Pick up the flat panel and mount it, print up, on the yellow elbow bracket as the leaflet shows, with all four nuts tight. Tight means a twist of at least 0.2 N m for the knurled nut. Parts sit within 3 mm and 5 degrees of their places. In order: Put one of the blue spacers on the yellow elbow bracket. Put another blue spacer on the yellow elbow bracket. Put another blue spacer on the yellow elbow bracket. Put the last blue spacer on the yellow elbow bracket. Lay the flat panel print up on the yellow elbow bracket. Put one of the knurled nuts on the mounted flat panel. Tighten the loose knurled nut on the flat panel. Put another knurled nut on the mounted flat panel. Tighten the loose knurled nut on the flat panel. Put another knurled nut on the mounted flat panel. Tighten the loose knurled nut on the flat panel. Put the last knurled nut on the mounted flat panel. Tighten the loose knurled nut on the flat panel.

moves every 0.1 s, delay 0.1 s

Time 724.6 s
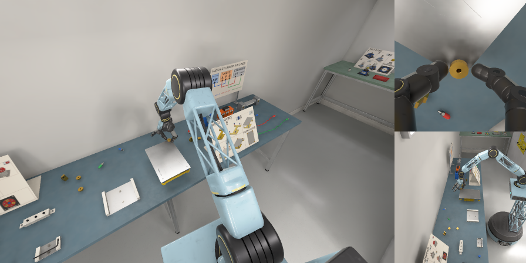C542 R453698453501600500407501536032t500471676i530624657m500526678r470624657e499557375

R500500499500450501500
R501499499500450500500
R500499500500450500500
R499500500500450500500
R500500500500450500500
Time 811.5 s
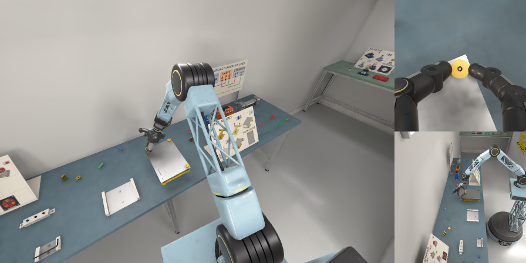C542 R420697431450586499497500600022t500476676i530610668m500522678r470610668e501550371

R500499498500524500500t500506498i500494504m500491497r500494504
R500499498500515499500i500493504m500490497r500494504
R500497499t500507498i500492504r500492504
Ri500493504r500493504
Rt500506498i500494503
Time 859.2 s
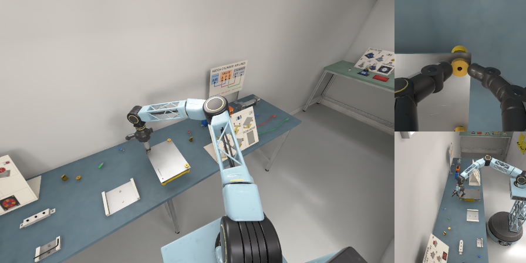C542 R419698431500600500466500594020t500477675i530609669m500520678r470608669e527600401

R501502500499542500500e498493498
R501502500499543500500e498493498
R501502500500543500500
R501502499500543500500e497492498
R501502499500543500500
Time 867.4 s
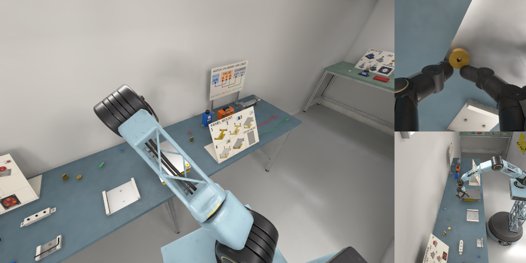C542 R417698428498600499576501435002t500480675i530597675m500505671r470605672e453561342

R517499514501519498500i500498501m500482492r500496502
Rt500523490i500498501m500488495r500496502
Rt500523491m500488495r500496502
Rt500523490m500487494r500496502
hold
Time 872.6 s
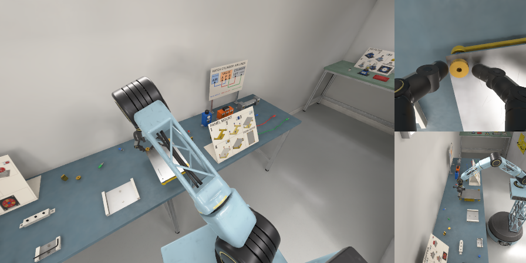C542 R419698431500600500594500535032t500471676i530624657m500527678r470624657e463558351

hold
R500500500500501500500t500504500m500495500
Rt500499500m500495500
R501500500500501500500t500499500m500495500
R501500500500501500500t500505499m500493498r500499501
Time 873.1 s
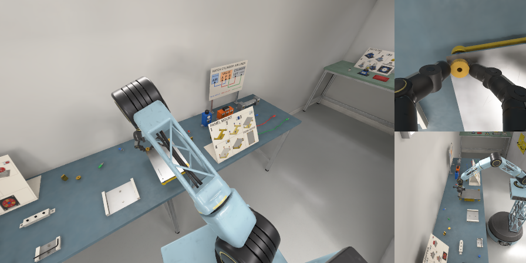C542 R419698431500600500594500533024t500474676i530624657m500521678r470624657e463558350

R500501500500502500500t500515495i500497503m500481492r500496504
R499501499500502500500t500524491i500493506m500470485r500493506
R500500500500503500500t500524490i500492506m500468484r500491507
R500500500500505500500t500524490i500492506m500467483r500491507
R500500500500508500500i500492506r500494504
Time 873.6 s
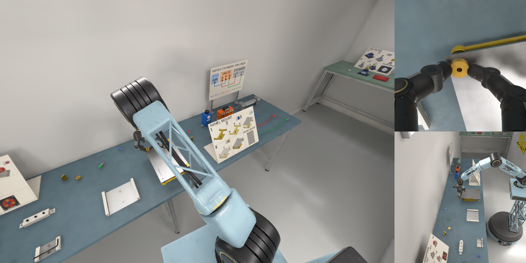C542 R419698431500600500596500529019t500477675i530616664m500520677r470612668e462558350

R501500500500510500500i500492505r500497502
R501500501500510500500i500492505
R501500501500508500500i500492505r500502499
R501499502500509500500i500492505m500467484
R501499502500510500500i500492505
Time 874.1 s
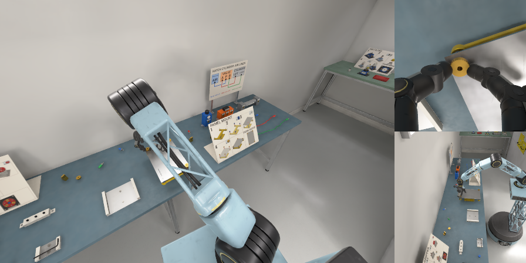C542 R419698430500600500599500514018t500477675i530604672m500519677r470607671e460558349

R501500502500507500500
hold
hold
R501499503501506500500
R501499503501511500500
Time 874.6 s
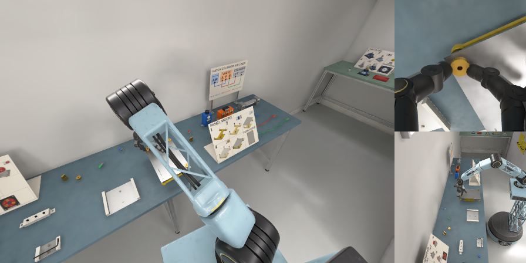C542 R419698430500600499600500507018t500477675i530599675m500518677r470608670e460558348

R501500503500509500500
R501500503500506500500
R502500503500507500500
R502500503501509500500
R502500504501507500500
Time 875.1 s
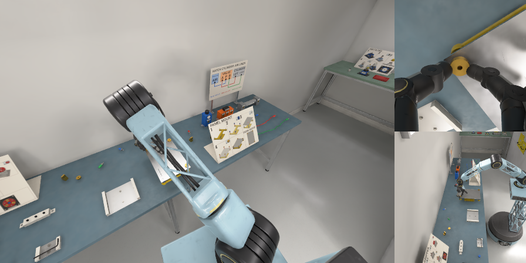C542 R418698430500600499600500493018t500477675i530598675m500518677r470608670e458559347

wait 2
Rt500518493m500475489
Rt500506498m500491497
Rt500499500m500500501
Rm500501500
hold
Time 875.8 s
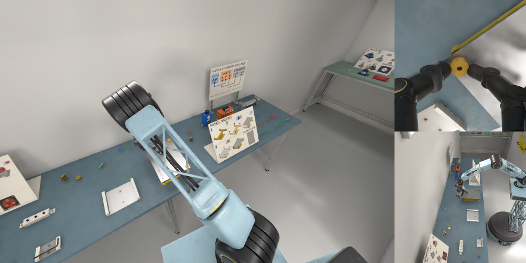C542 R418698430500600500599500489022t500474676i530598675m500520678r470608670e458559346

R501500501t500500499m500501499
Rt500498500m500503500
Rt500494500i500509495m500508500r500505496
Rt500489500i500515491m500511501r500508494
Ri500518488r500513490
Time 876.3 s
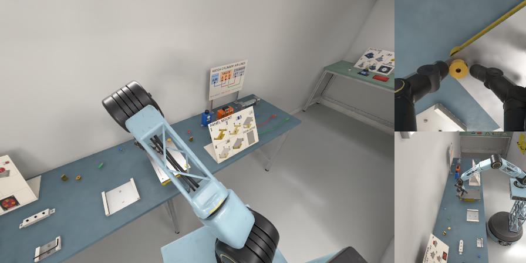C542 R419698431500600500599500488035t500469676i530606671m500527678r470612667e458559346

Rt500496500i500516488m500506500r500511491
Ri500510492m500504500r500508493
Ri500507494
Ri500504496r500505496
R499497499i500503497
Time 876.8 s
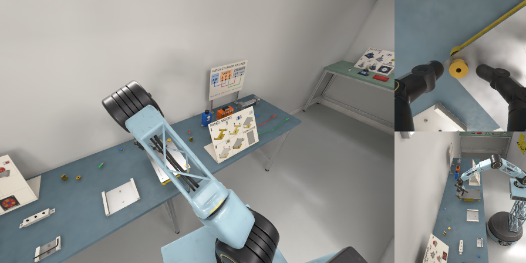C542 R419698431500600500599500488045t500465676i530622659m500533678r470620661e458559346

R494486498500498501500
R485475495500494502500
R467472488501486504500
R450478481502480506500
R439488477503476506500
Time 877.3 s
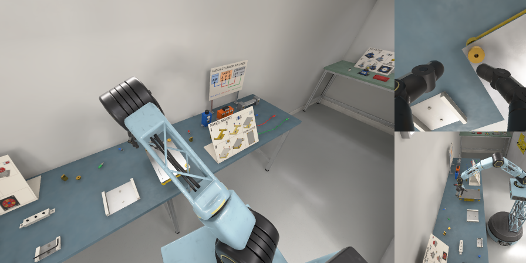C542 R409689427496600501600504502045t500465676i530624657m500533678r470625657e459555344

R436495477503475506500
R436500477504476507500
R436502477504476507500
R437503477505477506500
R436504476505477505500
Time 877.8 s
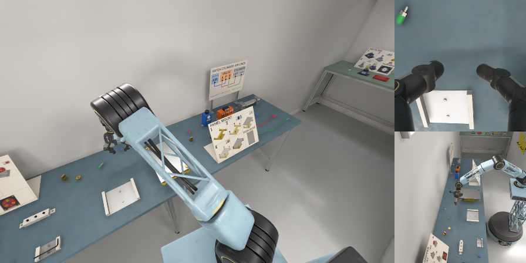C542 R376687415485599503589512545045t500465676i530624657m500533678r470625657e454558340

R436507476506477505500
R437508477506477506500
R437510476507477506500
R437510476507477506500
R437512476508476506500
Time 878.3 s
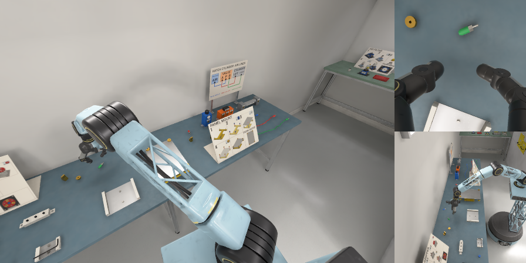C542 R343691403475597505561511578045t500465676i530624657m500533678r470625657e444570338

R438515477509475506500
R441522479509477506500
R447528481508479506500
R463533486506485504500
R481531493504492503500
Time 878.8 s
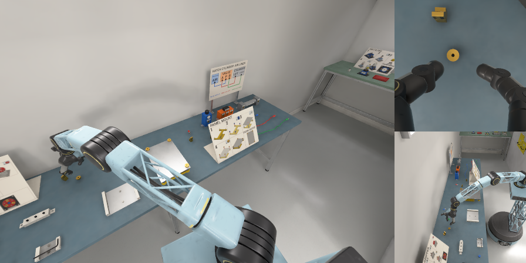C542 R313701392466594506524502597045t500465676i530624657m500533678r470625657e433592335

R494520498
hold
R500500501
hold
hold
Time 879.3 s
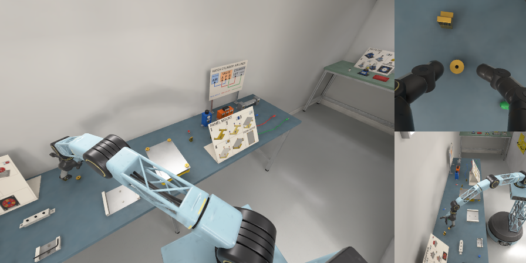C542 R310708390464593507520500598045t500465676i530624657m500533678r470625657e430601335

R502511499t500501500m500499500
R502522497t500504500m500496500
R502529496t500506499i500498502m500492499r500498502
R501527497t500501500i500501500m500500501r500499500
R501521498t500501500m500500501
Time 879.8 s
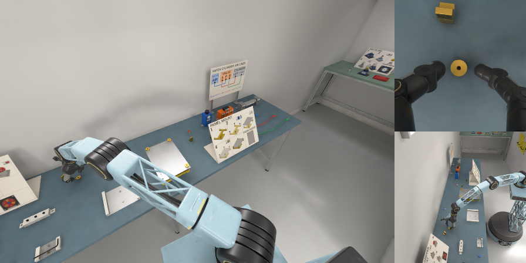C542 R310717389464593507520500598037t500468675i530624658m500529677r470624657e430605335

R501515499r500501499
R501508500r500503497
Rm500499500r500503497
Rr500505496
hold
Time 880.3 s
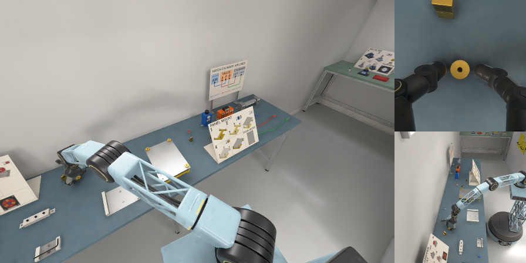C542 R310722389463593507520500598038t500468675i530625657m500530678r470620661e429609336

Rm500498500r500504496
R500501500t500504500m500495500
R500500500t500508500m500491500r500502498
Rt500511500m500495500
Rt500504500m500495500
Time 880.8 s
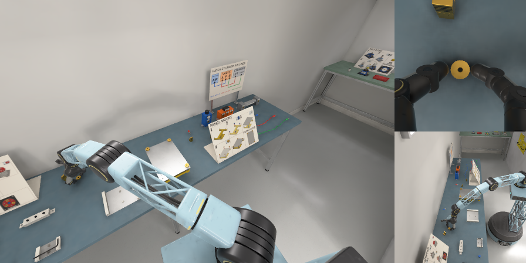C542 R310721389463593507520500598028t500473676i530625657m500524678r470620661e429609336

Rt500504500m500495500
Rt500501499i500498502m500495498r500503498
Rt500502499i500495505m500495498r500499500
Rt500503499i500494505m500494498r500497502
Ri500495504m500495499r500494505
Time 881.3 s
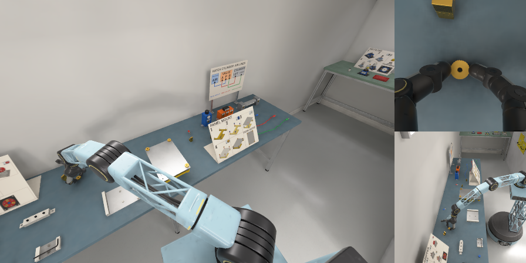C542 R310721389463593507520500598023t500475675i530621660m500522678r470620661e429609336

R501498500i500495504r500493505
R501490500i500494504r500492506
R500480500
R500473500t500504499i500496503
R500475500i500497502
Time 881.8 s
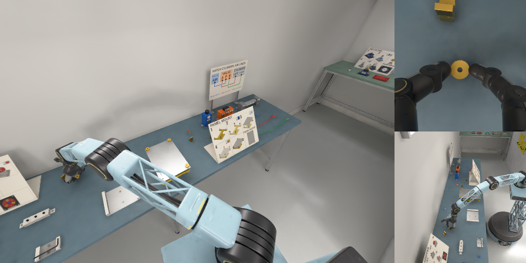C542 R310715389463593507520500598023t500475676i530613666m500522678r470611667e430604335

R500484500
hold
hold
R500499500
hold
hold
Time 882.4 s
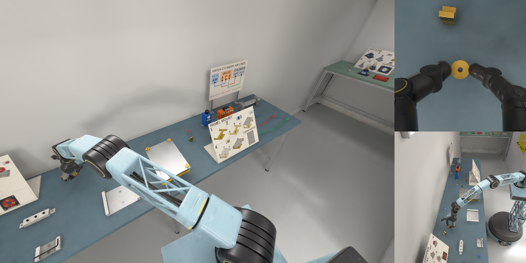C542 R310711389463593507520500598023t500476676i530610668m500522678r470611668e430601335

hold
R500499500
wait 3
R511489499500503500500
R522479496499506499500
R536475494499509498500
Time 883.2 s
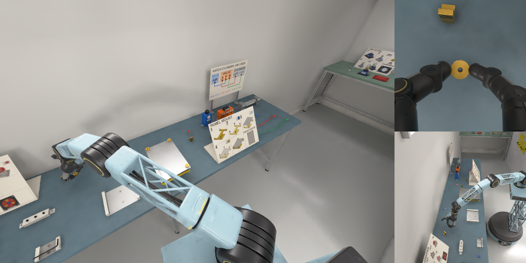C542 R313709389464593508523500597023t500476676i530610668m500522678r470611668e431598334

R545482492498512497500
R552487491498514497500
R559488490498516497500
R564489490498518496500
R565490489498518496500e518454477
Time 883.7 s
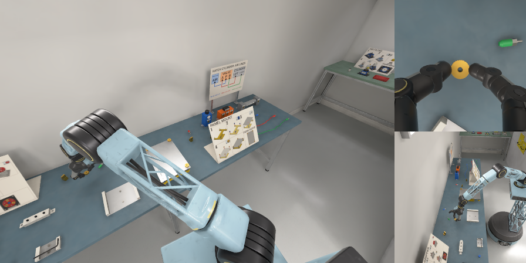C542 R341700384470594514548502587023t500476676i530611668m500522678r470611668e440565325

R565491489499518496500e518458475
R566490489500518497500
R566490488500518497500
R565490489500519497500
R565491490500519497500
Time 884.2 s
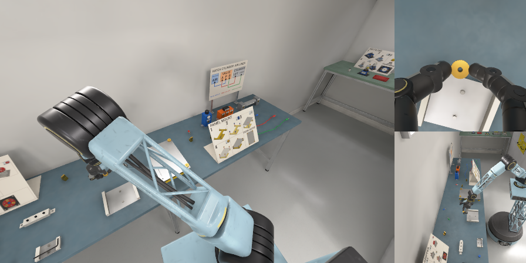C542 R372695379478595521571501570023t500476676i530611668m500522678r470611668e448548315

R565491490500518498500
R565491489500518498500
R565490490501519498500
R565490489502519498500
R565491489502519498500
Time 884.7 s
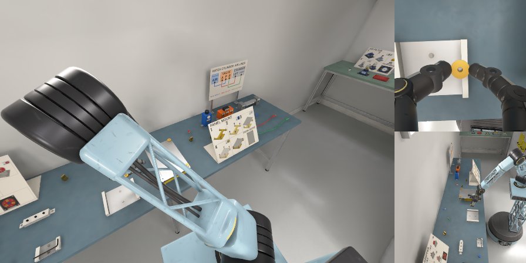C542 R409690373488595528592500540023t500476676i530611668m500522678r470611668e459531298

R565491490502518499500
R565491490503518499500
R565493491503518500500
R563496492504518500500
R554502496503516500500
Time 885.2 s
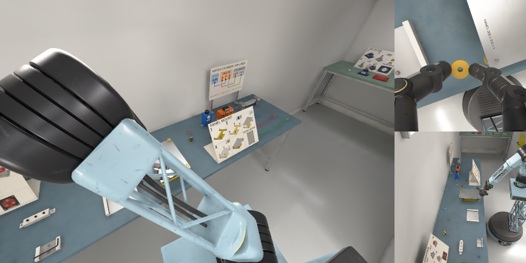C542 R439686369495594534599501512023t500476676i530611668m500522678r470611668e466525288

R539511500502512499500
R523513503502507499500
R510508503
hold
hold
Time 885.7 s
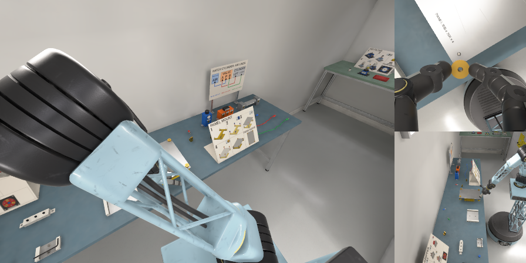C542 R454690368500593538600501498023t500476676i530611668m500522678r470611668e466525287

hold
hold
R500500500
hold
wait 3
R499504511
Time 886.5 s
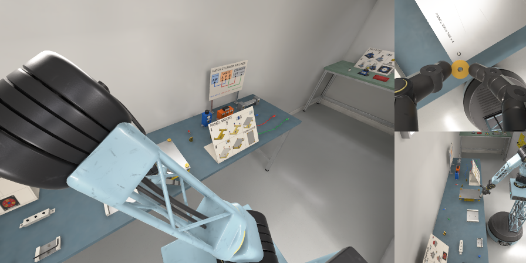C542 R454690368501593538600500498023t500476676i530611668m500522678r470611668e466525287

R499508519
R499512517
R500514506
R500513500i500499501m500493498r500498501
R500511500500501500500i500497502m500492497r500497502
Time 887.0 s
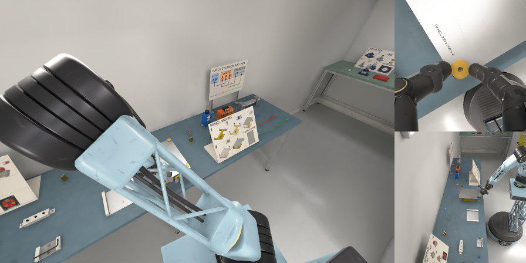C542 R453694374501593538600500497023t500476676i530611668m500522678r470611668e463528294

R500507501500508500500t500503500i500498501m500494498
R500502500500516500500r500499500
R499500500500523500500i500501499r500501499e472520469
R499500501500527500500t500504499i500500501r500500499
R499500501500527500500t500505498i500498501m500494498r500498501
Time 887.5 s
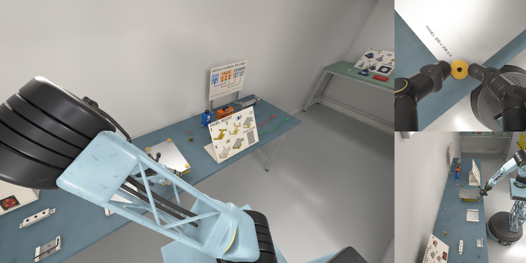C542 R453697374508593536598500478021t500476676i530608669m500521678r470608669e455534289

R498499501500524500500i500495503m500493498r500495503
R499498501500515499500t500506498r500495503
R500497500i500493504m500492497r500494504
Ri500492504m500491497r500493504
R501498500r500493504
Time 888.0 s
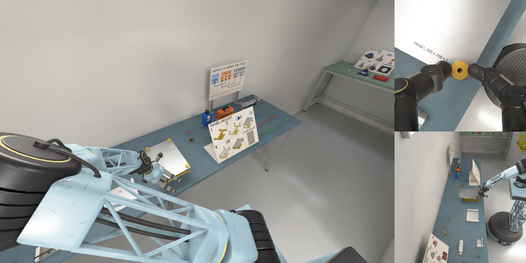C542 R453697374520593531585500447021t500476676i530602673m500520678r470602672e444545277

Rt500506498i500495502r500494503
hold
Rt500505499m500494498
R501499500t500502499i500501500m500498499r500501499
R502499500500499500500t500499500i500502499m500501500r500502499
hold
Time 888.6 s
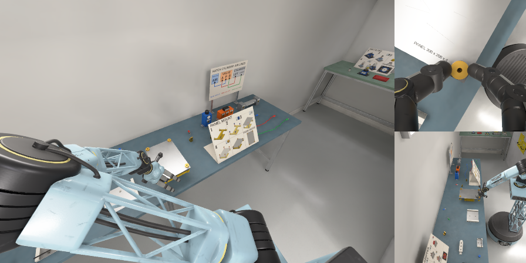C542 R453697374520593532585500448022t500476676i530597675m500521678r470596676e444544278

R502499500500497501500t500499500m500501500
R501500500496491502500m500502500
R502500500493484503500t500497500m500504500e526475536
R503500502492479503500t500496500m500504500e530474540
R502500500492475503500e532476540
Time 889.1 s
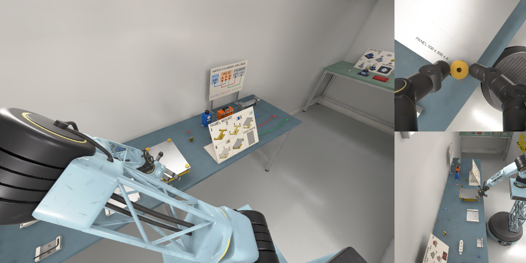C542 R453697374512595529593499462027t500473676i530598674m500524678r470598675e453536289

R501499500492474502500e532478540
R502499502493473501500i500510495m500502500r500510495e530482537
R501499501493472501500t500501500i500518490r500516490e527486534
R500500501493471501500i500519488r500516490
R500500501492468499500i500515489r500515489
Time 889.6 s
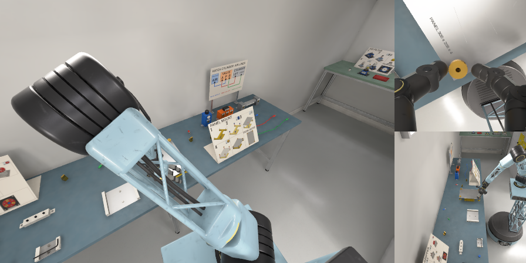C542 R453697375500598520600499505033t500470676i530608670m500526678r470606671e464529303

R501500503492461498500i500509492r500511492
R500500502491455497500i500506495r500509493
R499500502491451495500
R499500502492448493500i500502498
R498500501496445495500
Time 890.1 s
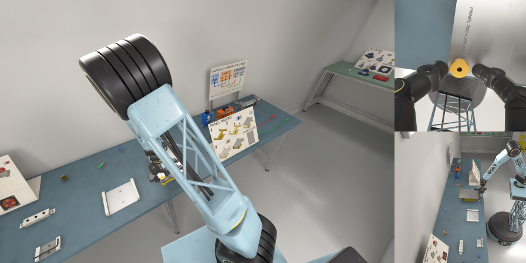C542 R453697375496600504571499570032t500471676i530624658m500527678r470623658e475526320

R499500501498443498500
R501499500499442500500
R500499500500442501500e519497516
R498500500500442501500
R499500499500442500500
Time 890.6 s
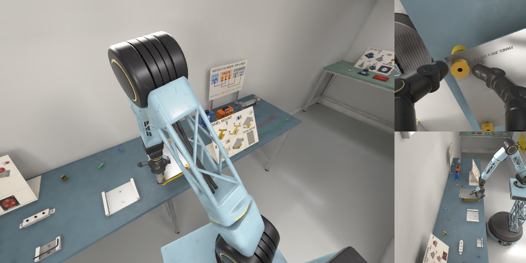C542 R453697375500600500466500594032t500471676i530624657m500527678r470624657e484526330

R500500500500442500500
R500499499499442500500
R500499499499442500500
R499500500500442501500
R500500499500443501500
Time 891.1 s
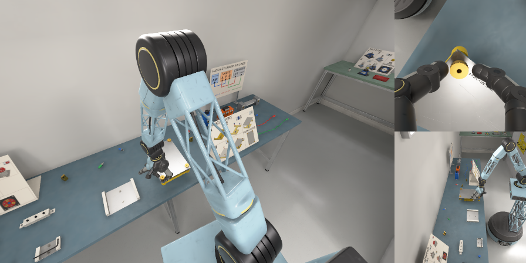C542 R453697375500600500401500516032t500471676i530624657m500527678r470624657e495526339

R500500499500443500500
R500500499500442500500
R500500500499442500500
R501500500499443500500
R501500500500444501500t500500499
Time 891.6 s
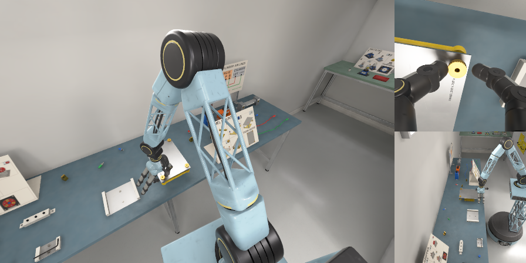C542 R453697375500600500437500422033t500471676i530624657m500527678r470624657e506528349

R500500499500445501500
R500500500500446501500
R500500500500455500500e516507514
R500500500500466500500
R500500499500481500500
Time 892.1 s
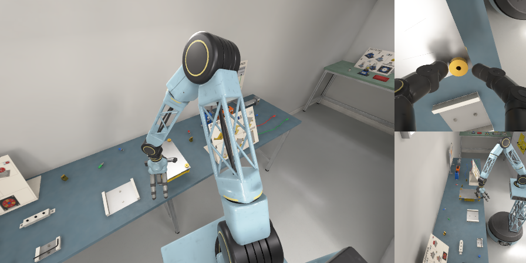C542 R453697375500600500523500403033t500471675i530624657m500527678r470624657e515531357

hold
hold
hold
hold
hold
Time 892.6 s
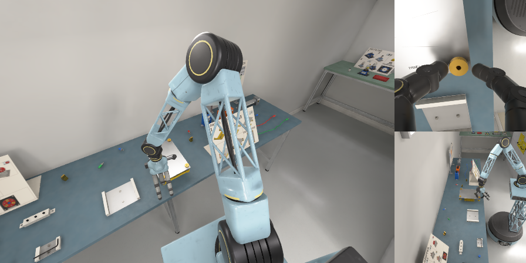C542 R453697375500600500534500406033t500471675i530624657m500527678r470624657e516532358

Rt500502500m500497500
Rt500504500m500495500
R500500500500502500500m500495500
R500500500500503500500t500504500m500495500
R500500500500504500500t500501500i500500501m500498499
R500500500500507500500t500504499i500497503m500493498r500496503
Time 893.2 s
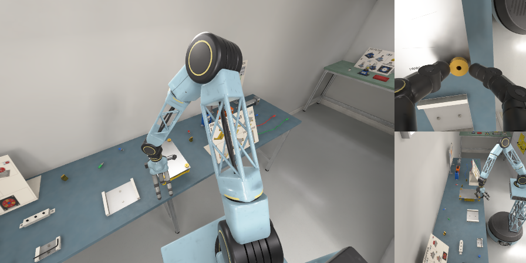C542 R453697375500600500531500405024t500474676i530624657m500521678r470624657e516532358

R500500499500516500500t500508497i500493506m500488495r500493506
R500500499500526500500t500510496i500493506m500486494r500492506
R500499500500539500500t500509497i500492506r500492506
R500499500500549500500t500511497i500492506m500486495r500492506
R500499499500555500500i500492506r500492505
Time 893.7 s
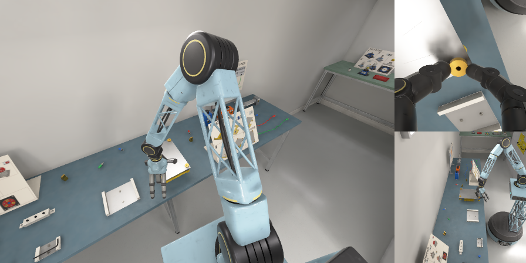C542 R453697375500600500495500400020t500475675i530617663m500518676r470616664e512530354

R500499499499557499500i500492505r500492505
R501499499499558499500i500492505r500492505
R501500499500558500500t500512496i500492505r500492505
R501500499500558500500i500492505m500487495r500492505
R501500498500558500500i500493504r500493504
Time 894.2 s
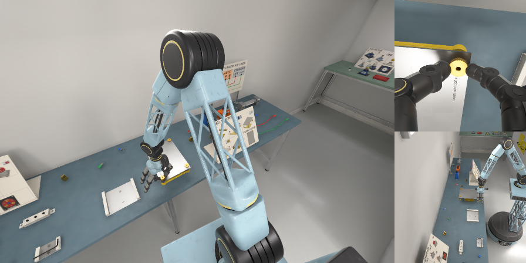C542 R453697375500600500412500452019t500475675i530605671m500518677r470604672e501527345

R501500498499558499500
R500500498499558499500
R500500498500558500500
R500500498500558500500
R500500498500558500500
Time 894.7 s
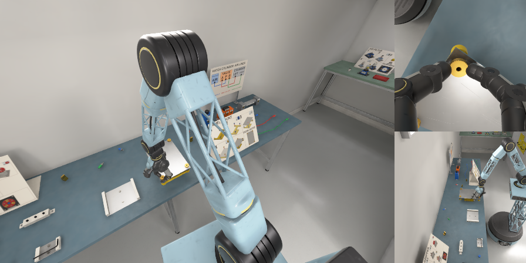C542 R453697376500600500421500561019t500476675i530598675m500518677r470597676e489525334

R500500498500558499500
R499500498500558499500
R499500498500558500500
R499500499500558500500
R499500499500558500500
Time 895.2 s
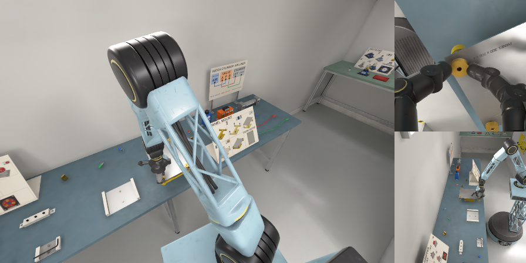C542 R454697376500600500514500599019t500476675i530598675m500519677r470597676e479527325

R499500499500558500500
R500500499500558500500
R500500500500557499500e474508477
R500500500501556499500
R500500500501555499500
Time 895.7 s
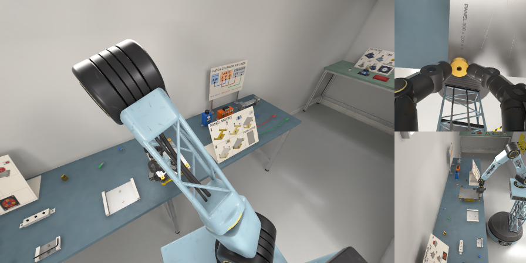C542 R454697375500600499588501547019t500476675i530598675m500519677r470597676e470529317

R500500500501553500500
R501500500500547500500
R501500501500537500500
R501500501500524499500
hold
